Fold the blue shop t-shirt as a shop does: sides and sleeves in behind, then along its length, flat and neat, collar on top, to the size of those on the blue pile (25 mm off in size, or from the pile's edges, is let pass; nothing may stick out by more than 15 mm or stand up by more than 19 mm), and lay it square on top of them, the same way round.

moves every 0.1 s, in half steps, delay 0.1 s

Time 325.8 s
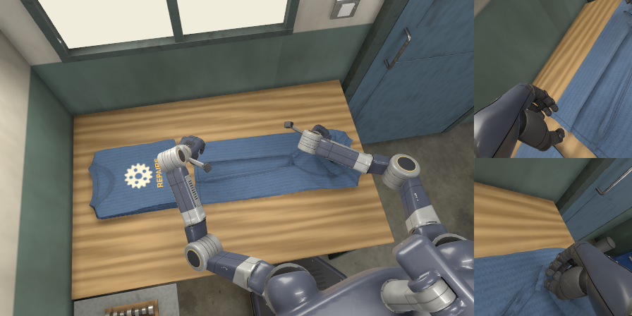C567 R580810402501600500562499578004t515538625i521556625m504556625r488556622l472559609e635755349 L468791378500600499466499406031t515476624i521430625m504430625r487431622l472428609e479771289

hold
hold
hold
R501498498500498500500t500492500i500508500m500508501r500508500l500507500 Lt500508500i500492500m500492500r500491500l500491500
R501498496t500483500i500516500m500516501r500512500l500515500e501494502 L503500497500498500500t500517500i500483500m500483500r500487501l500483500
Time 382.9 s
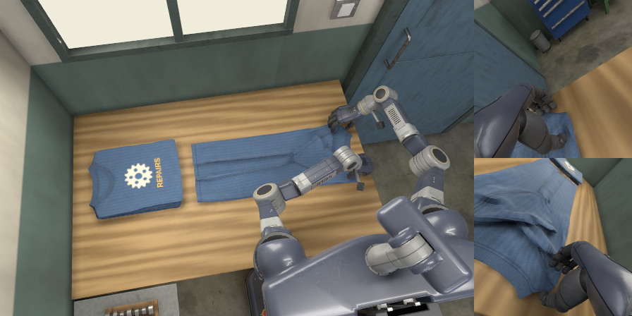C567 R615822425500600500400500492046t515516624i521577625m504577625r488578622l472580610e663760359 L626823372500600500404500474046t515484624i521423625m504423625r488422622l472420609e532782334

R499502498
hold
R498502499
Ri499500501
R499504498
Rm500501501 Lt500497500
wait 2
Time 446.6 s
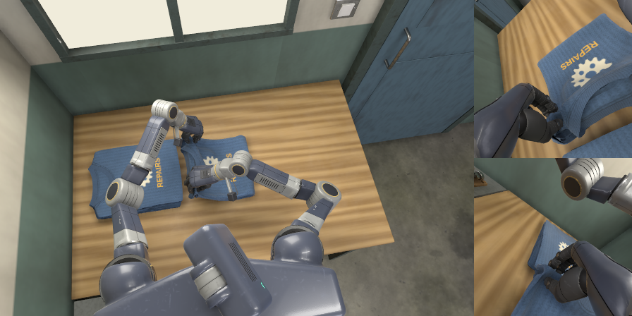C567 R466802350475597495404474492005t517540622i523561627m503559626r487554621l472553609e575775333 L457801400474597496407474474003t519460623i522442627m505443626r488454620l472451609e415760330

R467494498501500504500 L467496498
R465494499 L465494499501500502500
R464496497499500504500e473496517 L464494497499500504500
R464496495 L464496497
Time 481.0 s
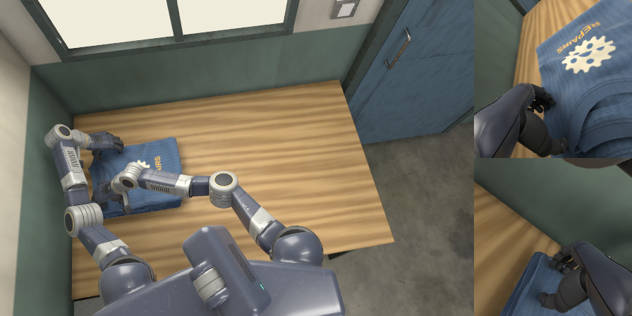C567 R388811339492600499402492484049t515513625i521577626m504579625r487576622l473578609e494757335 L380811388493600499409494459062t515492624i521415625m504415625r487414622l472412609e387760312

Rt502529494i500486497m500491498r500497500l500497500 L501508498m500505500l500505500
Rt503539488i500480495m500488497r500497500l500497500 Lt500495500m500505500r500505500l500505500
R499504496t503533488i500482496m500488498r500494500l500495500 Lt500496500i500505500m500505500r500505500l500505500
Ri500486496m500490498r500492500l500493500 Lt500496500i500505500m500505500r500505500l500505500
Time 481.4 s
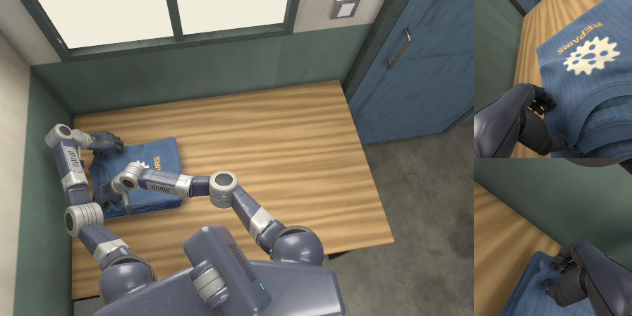C567 R388811339492600498402491485008t516543618i521564623m504567623r487571622l473572609e494757335 L380811388494600499409494460051t515485624i521419625m504420625r487421622l472419609e387761312

R501502498t502516494i499485496m500491499r500492500l500492500 Lt500496500r500505500l500505500
R504504499t502517493i499484495m500490498r500493500l500493500 Lt500496500i500505500m500505500r500505500l500505500
Rt502518492i499483495r500495500l500495500 Lt500496500r500506500l500505500
R503506497t503519491i500482494m501490497r500495499l500496500 Lt500496500i500505500m500505500r500506500l500505500
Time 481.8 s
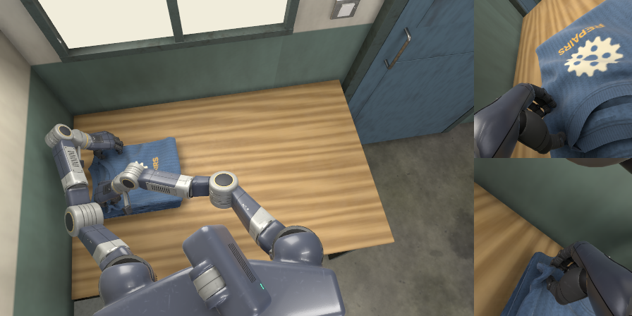C567 R388811339491600498402491485005t516543619i520563624m504564624r487563622l473564609e494757335 L380811388494600499409494460044t515482624i521421625m504424625r487426622l472425609e387761312

Rt503520491i500481494m501490497r500495499l500497500 L497508495t500496500i500501500m500505500r500506500l500505500
Rt503521490m501489497l500497500 Lt500496500r500506500l500505500
Ri499480493r501496500l500497500 Lt500496500m500505500r500506500l500505500
Rt502522489m500488496r501496500l500497500 Lt500496500i500501500m500505500r500506500l500505500
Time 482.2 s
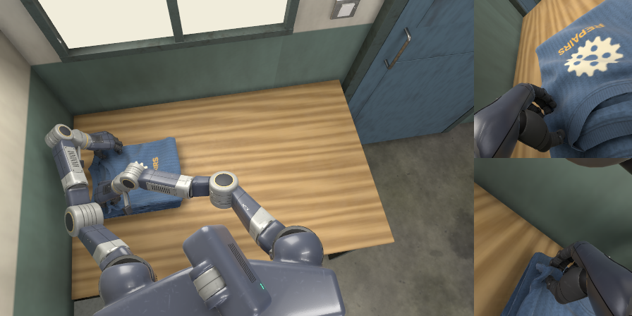C567 R388811339491600498402490485005t517543620i522562625m504563625r487560622l473560609e494757335 L380811388494600499409494459039t515478624i521421625m504427625r487434622l472431609e387761312

Rt502523489i498479492r501495499 L497508497499498502500t500496500i500501500m500505500r500506500l500505500
Rm500488495l500498500 Lt500495500m500506500r500506500l500505500
Rt502524488i497479492m501488495r500496499 Lt500495500r500506500l500505500
Rr500496499l500498500 Lt500495500m500501499r500506500l500505500
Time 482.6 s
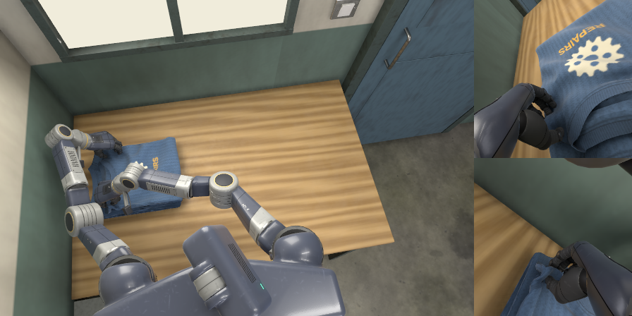C567 R388811339491600498402490484004t517543621i522562626m504562625r487558622l473557609e494757335 L380811388494600499409494459032t515473625i521421625m504430626r487442622l472438609e387761312

Ri498478491m501488495 Lt500495500r500506499l500505500
R504506499t503525487 L497508495t500495499r500506499l500505500
Lt500494500r500506500l500505500
R504508499m500488495 Li500500501m500501500r500505500l501506500
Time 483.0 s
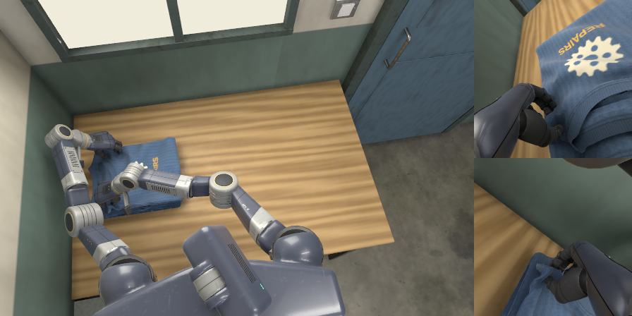C567 R388811339491600498402490484004t517542621i521562626m504561625r487557622l473556609e494757335 L380811388494600499409494459029t515469625i521420625m504429625r487448622l472444609e387761312

Rr500496499 L499506496t500495500r500504500l501506500
R504506499m501487495 Lt500493499
Lt500493499m500501500
Ri499477491
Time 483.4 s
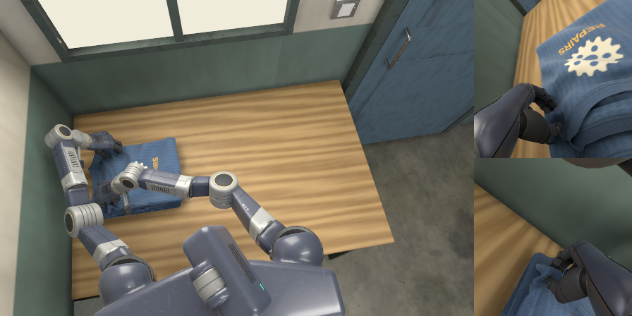C567 R388811339491600498402491484004t517542621i521562626m504561626r487557623l473556609e494757335 L380811388494600499409494459025t515464625i521420626m504429626r487453622l473450609e387761312

L499506496t500494500
Rt503526487l500499500
Rr501496499 Lt500493500
Rm500487495 Lt500492499
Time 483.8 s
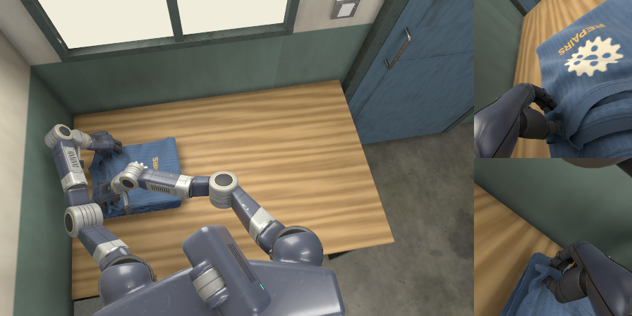C567 R388811339491600498402490484004t518542621i523561626m504561626r487556623l473555609e494757335 L380811388494600499409494459022t515461626i521419626m504428626r487453622l473451609e387761311

Rt502527486l500499500 Lt500492499
Ri496477490 Lt501488495i500506499m500504499r500478500l498486501
Rm501486494r500496499 Lt502473488i500516497m500510497r500480500l500480500
Ri499476490l500499500 Lt504462480i499523495m501514496
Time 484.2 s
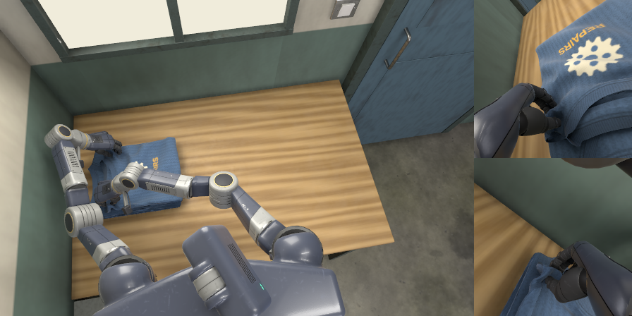C567 R388811339491600498402491484003t516543621i516561626m503560626r487556623l473555609e494757335 L380811388494600499409494459015t515454625i521421626m504428626r487443622l471444610e387761311

Lt504466481i499519496m501514496
Lt505470482
hold
Lt505470482i500518496m501515496r500501500l500501500
L501508498
hold
L501506498t504469481m500515495l500501500
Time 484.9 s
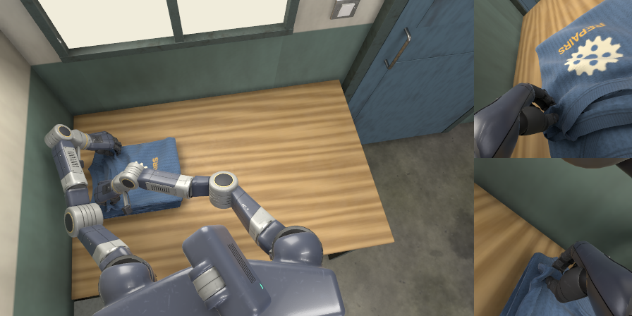C567 R388811339491600498402491484003t516543621i516561626m504560626r487555623l473554610e494757335 L380811388493600499409494459004t516448623i522427625m504430626r487434622l473432609e387761311

Li499518495r500501500
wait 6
L501508498
hold
hold
hold
L501506496
hold
hold
hold
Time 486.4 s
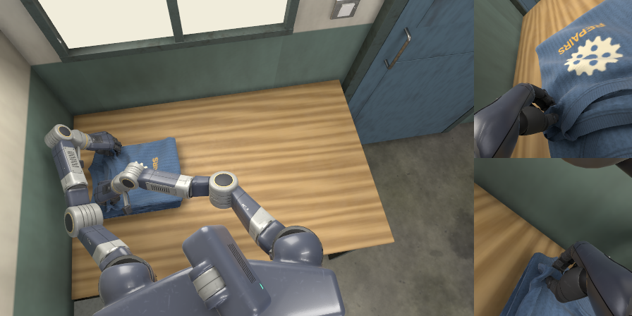C567 R388811339491600498402491484002t516543621i516561626m504560626r487555623l473554610e494757335 L380811388493600499409494459004t515448623i521427625m504430626r487435622l473432609e387761311

L501506498
R503504497500500500500 L501504498
R505500497 L501500498499500502500
R506498498501500502500 L501496498499500504500
R504494499499502502500r501497499 L501492498500500506500
R503488497499502504500 L501488498500500506500
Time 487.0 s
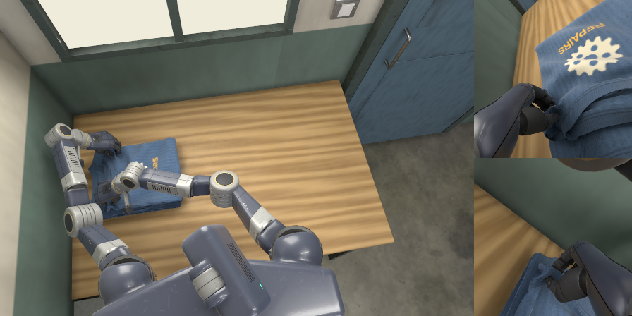C567 R388811339490599498402489484002t516543621i516561626m504559626r487555623l473554610e495757335 L380810388492600499409492459004t516447623i522427625m504430626r487435622l473432609e387761311

R503484497500502506500 L501484498498502507500
R501482498500502506500t504527486 L501480498498502507500
R501482498498504507500 L503480497498500507500
R501482498498504507500 L501482498498500509500
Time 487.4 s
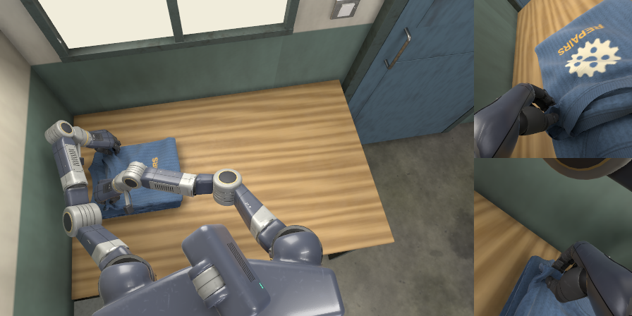C567 R388807339486599498402485486002t516543621i516561626m504558626r487554623l473554609e497758337 L379807388487599497409487460004t516447623i522427625m504430626r487435622l473432609e387760311

R499486498498504509500l500499500 L499486498498502509500
R497488497498504509500 L499488498498502509500
R497490497498504509500 L498490499498504509500
R495492495498502509500 L493492498498504509500
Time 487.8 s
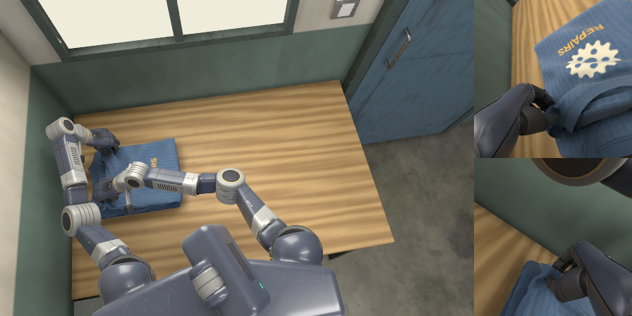C567 R387805339480598496403479489002t516543621i516561626m504558626r487554623l473553610e499759338 L378805388481598496410480462004t516447623i521427625m504430626r487435622l473432609e386759311

R493494496498504509500 L491492496498502509500
R490494494498504509500i504476490 L491494496498502509500
R488494495498504509500 L489494497499504511500
R488496495498504509500 L489496497499504511500
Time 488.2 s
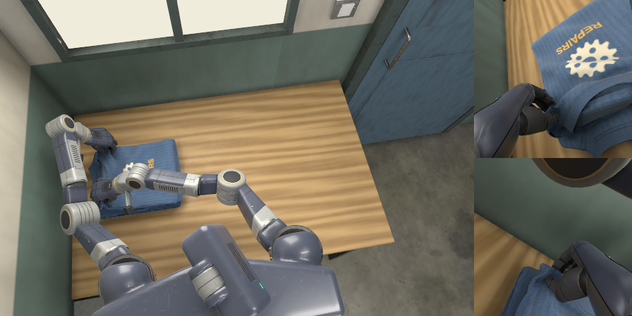C567 R384803339473596495404472492001t516543621i515561626m504558626r487554623l473553610e500761338 L375803388473596495410473465004t516447623i521427625m504430626r487435622l473432609e386757312

R488498495498504507500 L489496497498502509500
R486500495498504507500 L487498497496502509500
R484500494498504509500 L484500496496502509500
R481500492498504509500 L482500494498502509500
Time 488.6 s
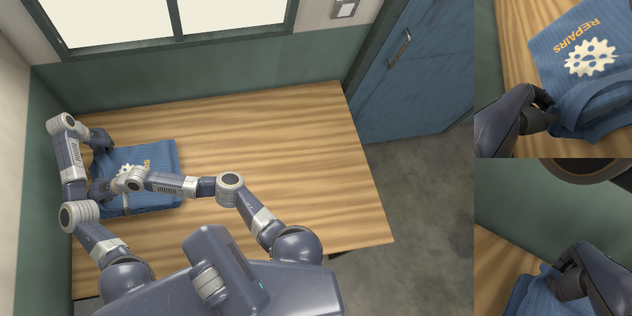C567 R380803338468595494405468495001t516543621i516561626m504558626r487554623l473553610e499762336 L372803387467594494411467467003t516447623i521427625m504430626r487435622l473432609e386755313

R481500492498504507500 L481500492498502509500
R482502494496504507500 L480502493498502509500
R482504494496504509500 L482502494498502509500
R486504495498506509500 L484502496498502509500
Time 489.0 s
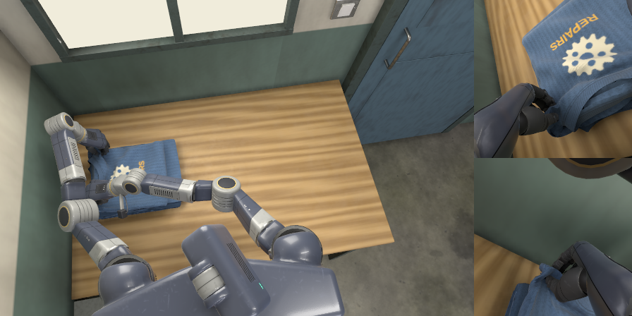C567 R375804337462592493408462499001t516543621i516561626m504559626r487554623l473553610e495764332 L367804386461592492413460470003t516447623i521427625m504431626r487435622l473432609e386754314

R490504494 L489504497498502509500
R493506498499504504500 L493506496500500506500
R495508497 L495510497499500504500
R497512497499502502500 L495512497
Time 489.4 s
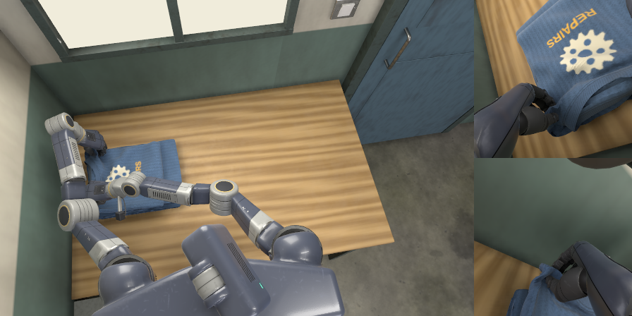C567 R373806337459591493409459501001t516543621i516561626m504559626r487554623l473553610e494765330 L364806386457590492415456471003t516447623i521427625m504431626r487435622l473432609e386754314

R499512496499502502500 L497512497501500502500
R501512496 L499512496
R501510496501502502500 L501510498501500502500
R501506498r500497499 L501506498
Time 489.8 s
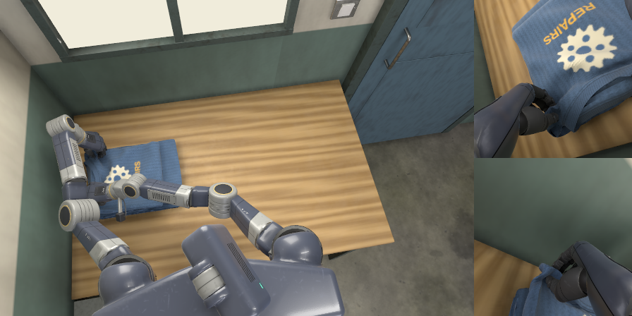C567 R372808336458590492409458502001t516543621i516561626m504559626r487554623l473553610e493766328 L363808386456589492415456471003t516447623i521427625m504431626r487435622l473432609e386754314

R501504498t504527486 L501506498501500502500
R501504498
Rm501487494
hold
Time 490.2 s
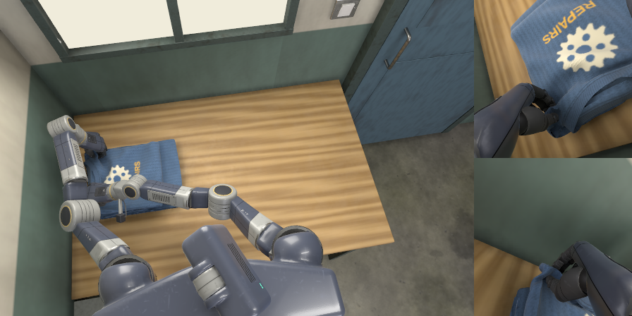C567 R372809336457590493410457502001t516544621i516561626m504559626r487554623l473553610e493767328 L363809386455589492416455471003t516447623i521428625m504431626r487435622l473432609e386755314

Ri504475490
hold
R503498497i504477491m501487494 Lt504470482i499517496
R503494497t502514494i503485495m500496497r500505500l498507501 L501498498t502485492i499511498m501507497r500495500l500496501
R501490498t499487502i502507499m500513499r500515500l497517502 L501492498t500516502i499498500m500495499r500488500l500490500
R499490498t497468503i498518499m500522499r500525499l499526501 L499492498t500536503i500489501m500486500r500483500l500482500
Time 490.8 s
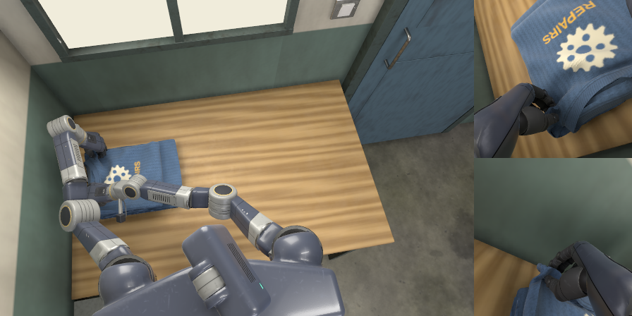C567 R372809336458590493409458502003t518543622i521561627m504560626r487557623l472557610e493767328 L363809386455589492416455471005t516449623i521428625m504431626r487432622l473430610e386755314

R499492498t498465502i500521499m500520499r501521499l500522499 L499494496t499542501i500487501m500484500r500485500
R501494498t499473500i500519499m500515499r501512499 L499494496t499533499i500487500m500489500
R501494498t499484499i500508500m500506500r501508499l502509498 Lt499514499i500490500l500498499
R501496498t499489499 L501496498i500492500m500497500
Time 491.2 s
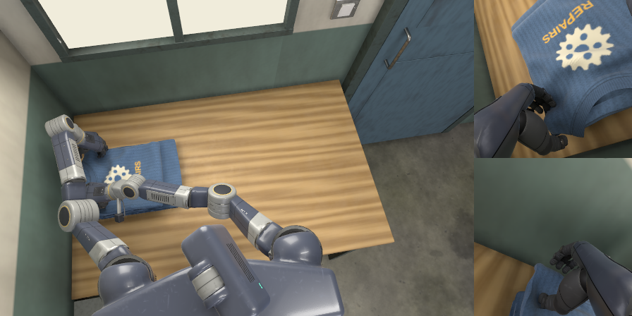C567 R371807336457590493410457503060t515509624i521585625m504584625r488581622l471584610e493766328 L362807385455589492416455471061t515492624i521416625m504416625r487415622l472414610e386754314

R501496498 L499496498t500499500i500493500
R500496500t500494500 Lm501500500
Rt500496501 L501498498m500501500
R501496498t500498501 L499496498i501497499
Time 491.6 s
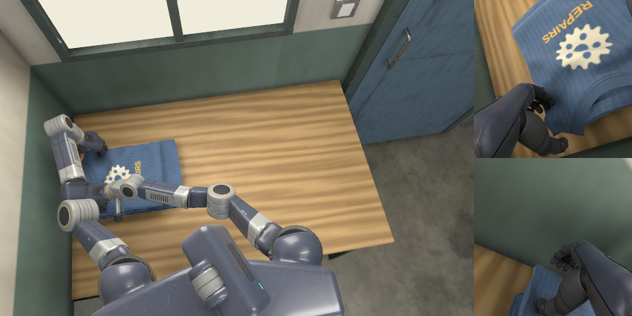C567 R370807336457590493409458503065t515504624i521584626m504584625r488585621l473587609e492765328 L362807385455589492416455471062t515491624i521414626m504414625r487415622l472413609e386754314

R501496496t499500500 L498496499
R499496496t499500500 L499496498i501499500
Rt499501500 L499496496
R499494496t499502500 L499496496i500501500
